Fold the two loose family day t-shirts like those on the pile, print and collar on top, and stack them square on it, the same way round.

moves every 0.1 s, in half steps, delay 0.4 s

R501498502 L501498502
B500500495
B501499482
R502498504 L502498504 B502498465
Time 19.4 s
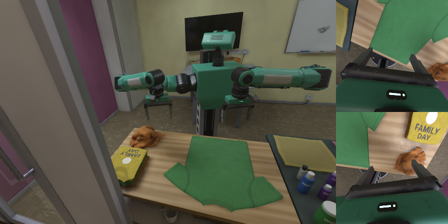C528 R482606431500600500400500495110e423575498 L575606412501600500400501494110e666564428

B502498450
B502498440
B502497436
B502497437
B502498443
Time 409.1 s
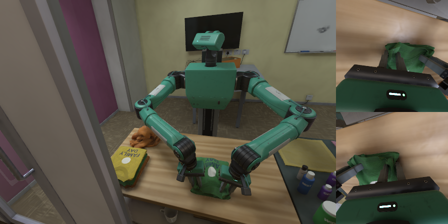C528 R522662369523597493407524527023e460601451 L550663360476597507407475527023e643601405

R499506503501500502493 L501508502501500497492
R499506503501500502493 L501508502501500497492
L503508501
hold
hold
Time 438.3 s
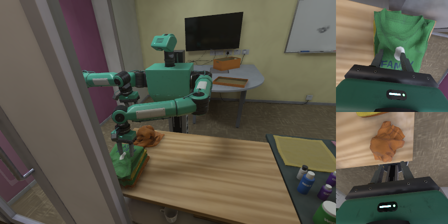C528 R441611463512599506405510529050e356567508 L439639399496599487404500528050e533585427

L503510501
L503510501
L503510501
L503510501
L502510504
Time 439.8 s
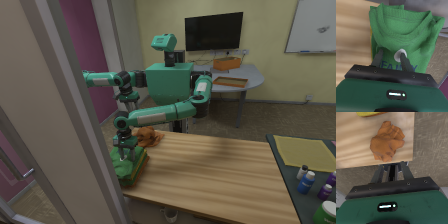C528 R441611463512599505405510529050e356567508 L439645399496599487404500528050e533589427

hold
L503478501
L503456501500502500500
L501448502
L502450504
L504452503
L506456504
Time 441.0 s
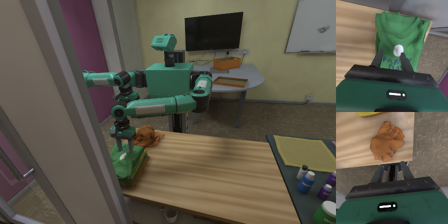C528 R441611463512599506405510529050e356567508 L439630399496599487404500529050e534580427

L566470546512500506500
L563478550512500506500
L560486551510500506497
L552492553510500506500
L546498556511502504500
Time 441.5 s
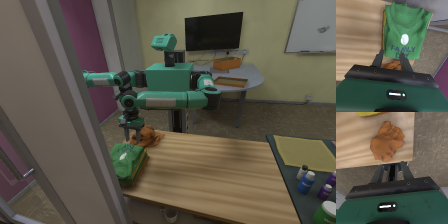C528 R441611463512599506405510529050e356567508 L452620407489599495405491529047e552579424

L544502561511502504500
L544504565511500504500
L544504570511500504500
L541508573511500504496
L540514576511500504500
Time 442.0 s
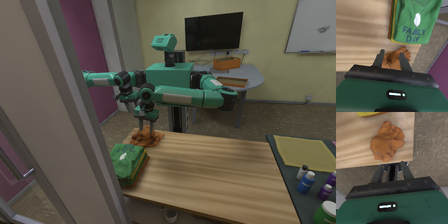C528 R441611463512599506405510529050e356567508 L467618423483599505406483528044e568582424

L538516575511500504500
L523510549
hold
L501498502502500499500
hold
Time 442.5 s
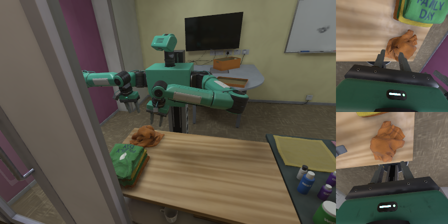C528 R441611463512599506405510529050e356567508 L478621441480597513406477527040e580587425

hold
hold
hold
hold
L499500503
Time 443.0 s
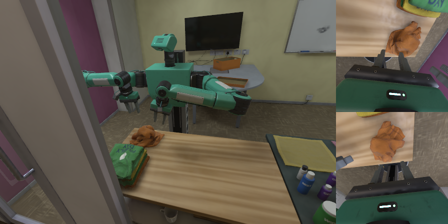C528 R441611463512599506405510529050e356567508 L479621445480597515406476526040e581588425

hold
L499498503
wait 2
R465492519497500499500 L469502508497492499500
R429486536495500498500 L435504513496486495500e426480489
R410486545492500497500 L418506519495484494500
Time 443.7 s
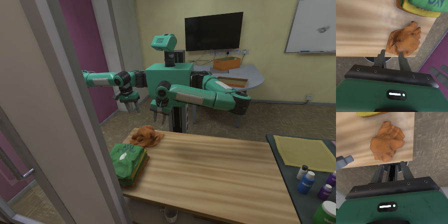C528 R441611463512599506405510529050e356567508 L479621445480597515406476526040e581588425

R413486541492500497500 L424510516495482494497
R424488536494500496500 L432514515495482494500
R429488533495500498500e473518592 L435514513496484495500
R431488532493500499500e479514592 L437516512496484495500
R431488532495500498500 L439518511496484495500
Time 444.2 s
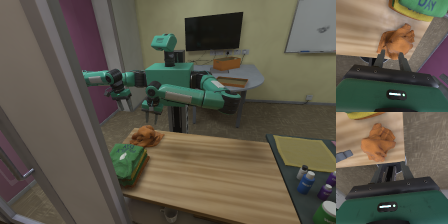C528 R424609471514599500405514528050e346572528 L463623448482598509403481515037e563584423

R430490531496500497500 L438520509497482493500
R431490528498500496500 L437524508498482492500
R433490527498500496500 L435530508498484492500
R434490529498500496500 L435534508498484492500
R438492527498500496500 L442536508498482492500
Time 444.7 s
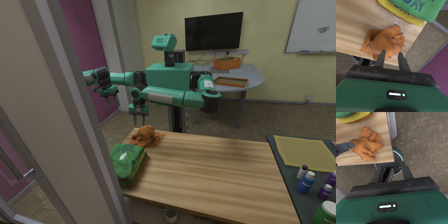C528 R404606479517598495406518527050e340577553 L445629451488599503401488500037e542583425

R445492524498500496500 L451540508498482492500
R458494518 L463540506497484493500
R467496514499500498500 L475538503497486495500
R477496508 L489536501498490496500
R486496507 L498538501
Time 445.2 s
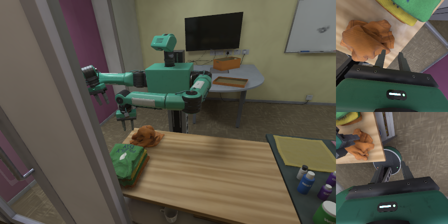C528 R385604487522597493407523527050e340583570 L428639453497600501401497484037e521585431

R492498506500500500500 L501538502
R495498504 L503536501
L503520501
hold
R503498501
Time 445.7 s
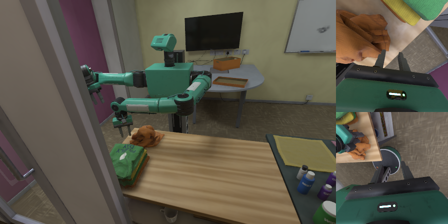C528 R379604489523597493407524527050e341584575 L424650453500600500403500476037e516590433

hold
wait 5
L504512505
L506526508
L506528508
L506522508503500501500
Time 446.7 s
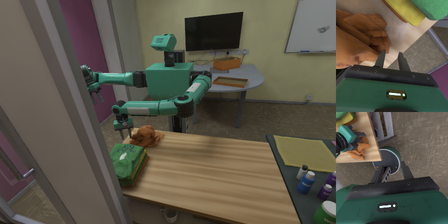C528 R378604489523597493407524527050e341584575 L424653453500600499403500476037e516591433

L506518508
L508514507500500500500
L511508504
L512506503
L510502502
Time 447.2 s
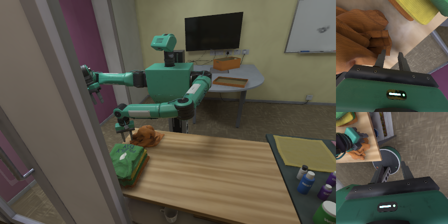C528 R378604489523597493407524527050e341584575 L425659455500600501403500477037e516595433

hold
hold
hold
R504500500500500500497 L496492500
R507504501500500500496 L492484497
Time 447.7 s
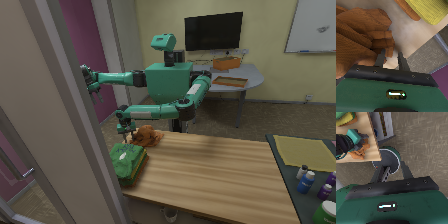C528 R378604489523597493407524527050e341584575 L427661455500600500403500476037e518596432

R509508500 L492478497
R511512499500502500500 L497470499
R514516498503506501500 L503456501499502503500
R518520496504510503496 L506444499500506504500
R523524493504512503500 L510432498501508506500
R526528490504512503500 L515422499501508506500
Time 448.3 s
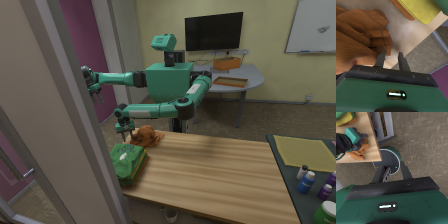C528 R380607488523597493407524528046e341584575 L425656455500600500403500477037e516594433

R530532488504512503500 L519424498501508506500
R533532486504512503496 L522432496503508505500
R538530487502510504500 L531444494503510505500
R541528485503510505500e497492466 L541454494502512508500
R548528484503512507500e497490455 L556460491500514509500
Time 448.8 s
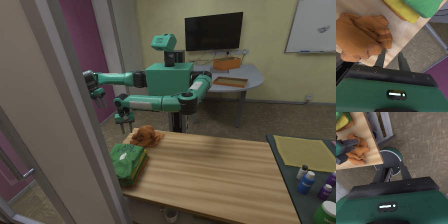C528 R385614486520598494410521538042e340585572 L428639454495600501402495483037e522585430

R552528480503512507500e498490444 L569462487499514507500
R556530478503510505500 L579466485501514506500
R556530478503510505496 L585468484501514506500
R558532477503510507500 L590472484501514506500
R558532477503510507500 L592472483501512506500
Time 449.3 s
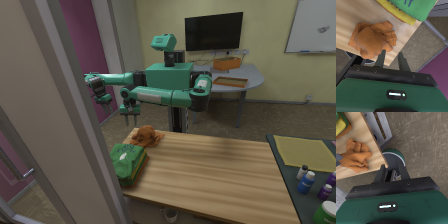C528 R397623481515599496414515548038e340583561 L440626451488599502401488494037e537581426

R555534481503510507500 L589472482501512506500
R551538482503510505500 L583472483499514507500
R550540483503510505500e514502431 L575474486499514507500
R547542482503508505500e519502429 L572474488498514505500
R545546483501508506500e519506433 L569474487498516505500
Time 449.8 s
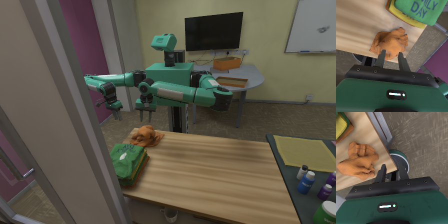C528 R412632474508600498418508557034e341582540 L464618446482598505402481507037e564581423

R541552485501508506500 L568476485500516504500
R542554487501508506500 L568478485499514503500
R538550487503506505500 L562480486497512504500
R523530493501504502500 L537486494497508504500
R509510500
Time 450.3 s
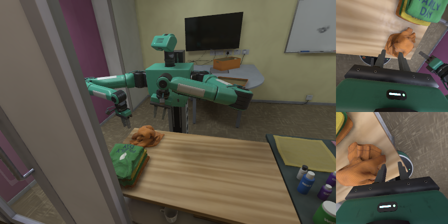C528 R425647469502600500424502564034e347584522 L485611441476597507406475522037e586582427

R499500503 L499498503
hold
hold
hold
hold
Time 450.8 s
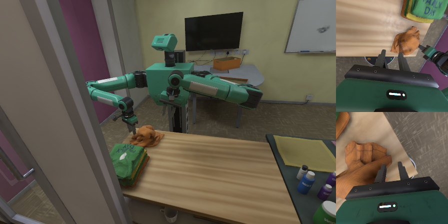C528 R429653467500600500425500566034e350587514 L492609440475597507407474527037e595583430

R502506499
R501516497
R502520495
R502520495498502501500
R500520496
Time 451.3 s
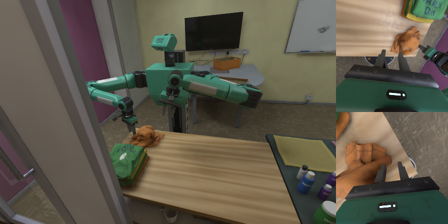C528 R429653467500600500425500566034e350588514 L492609440475597507407474527037e595583430

R500518496
R501510497
hold
hold
hold
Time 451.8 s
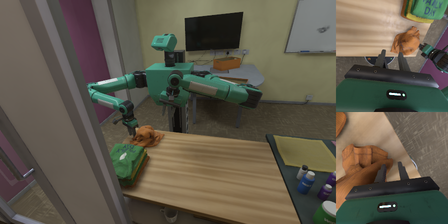C528 R429659465500600500426500567034e351591513 L492609440475597507407474527037e595583430

R501500502
R501506502
R501512502
R501510502
R501506502
R501502502
hold
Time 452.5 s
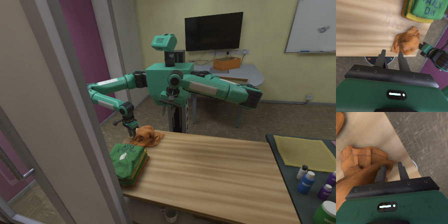C528 R429661465500600500426500567034e351592512 L492609440475597507407474527037e595583430

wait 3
R501502502501500502494
R502502499
R504502498501500502489
R504502498
R502502499500500500495
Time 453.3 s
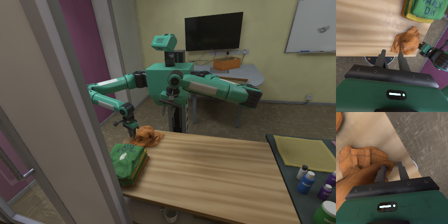C528 R430662465500600499426501567034e351592512 L492609440475597507407474527037e595583430

R504502498
R504502498501502502495
R504502498
R504502498500500500493
R504502498500500500494
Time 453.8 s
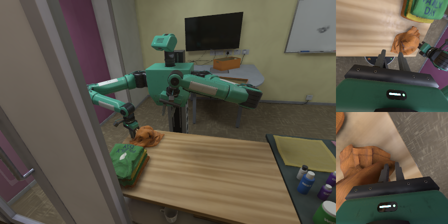C528 R431662464500600499426501567018e352592511 L492609440475597507407474527037e595583430

R504502498500500500495
R505502497
hold
hold
R503502501
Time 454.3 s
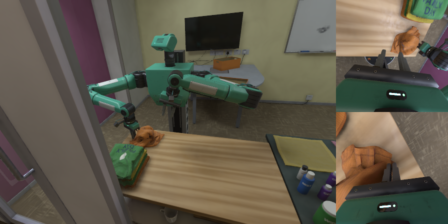C528 R431662463500600499426500567002e352592510 L492609440475597507407474527037e595583429

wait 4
R501494502
R501490502
R503484501503500501500
R504476503
R504470503
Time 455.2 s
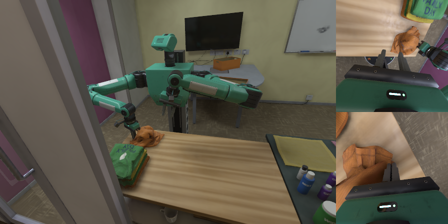C528 R432661463500600499426500567002e353592509 L492609440475597507407474527037e595583430

R504466503
R504460500498498496500
R504456500499494494500
R505452502499494494500
R507444501497494495500
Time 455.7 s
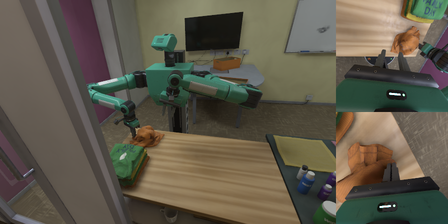C528 R433655463500600501426499567002e353589509 L492609440475597507407474527037e595583430

R509436500497494493500
R511430499497492493500e500470504
R510424498497492495500e503464501
R510426498499494494500e503468501
R507454501
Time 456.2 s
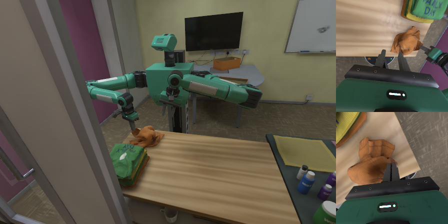C528 R434641463506600499423505563002e351584511 L492609440475597507407474527037e595583430

hold
hold
hold
hold
hold
